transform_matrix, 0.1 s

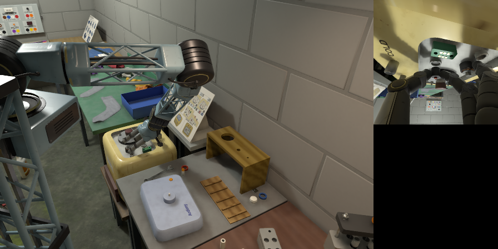R 677 -145 45, 38 49 -78, -79 61 0, 18, tips 0 -22 176, 30 95 176, 0 19 178, -30 97 176. Camera -456 -644 878, 83 19 -52, 23 -97 0
matrix: -0.476 -0.792 0.381 0.677 -0.619 0.610 0.495 -0.145 -0.625 0.000 -0.781 0.045; gripper: 0.018; thumb: 0.000 -0.022 0.176; index: 0.030 0.095 0.176; middle: 0.000 0.019 0.178; ring: -0.030 0.097 0.176

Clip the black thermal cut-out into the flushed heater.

matrix: -0.476 -0.792 0.382 0.677 -0.618 0.610 0.496 -0.145 -0.626 0.000 -0.780 0.044; gripper: 0.003; thumb: 0.000 -0.014 0.173; middle: 0.000 0.009 0.174; ring: -0.030 0.096 0.176
